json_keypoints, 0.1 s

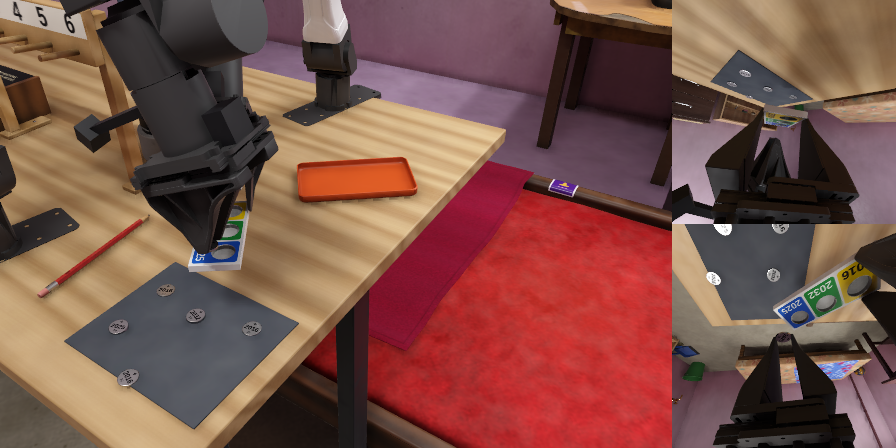R 372 -179 114, 32 14 -94, -39 92 0, 19. L 296 -104 83, 51 -46 -73, 68 74 1, 49. Camera 754 -385 421, -58 57 -58, 71 70 -2
{"right": {"points": [333.7, -195.4, 226.3, 379.8, -196.4, 113.8, 364.6, -160.7, 114.0]}, "left": {"points": [234.9, -48.5, 169.9, 319.4, -78.5, 83.0, 272.6, -129.4, 82.5]}}

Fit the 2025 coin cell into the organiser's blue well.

{"right": {"points": [331.3, -191.2, 223.9, 376.4, -191.3, 111.2, 361.9, -157.3, 111.4]}, "left": {"points": [235.0, -48.6, 169.9, 318.1, -80.3, 83.1, 274.3, -127.9, 82.7]}}
